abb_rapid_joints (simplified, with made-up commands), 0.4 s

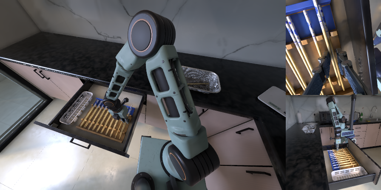R joints -33 43 31 122 -42 36 104, 228 307 666, -3 -14 -99, -14 -98 14, 18. Torso joints 222. Base. Camera -8 145 1349, 58 8 -81, 14 -99 0
MoveAbsJ [-32.7,42.9,30.9,121.6,-42.4,35.9,104.3], v10, fine, tool0;
g_MoveTo 18.0;
Set_torso [222.3];
Set_base [0.0,0.0,0.0];

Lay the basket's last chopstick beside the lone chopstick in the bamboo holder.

MoveAbsJ [-29.2,38.1,34.1,122.7,-41.2,38.5,102.5], v100, fine, tool0;
g_MoveTo 6.0;
Set_base [-0.1,-0.1,0.0];
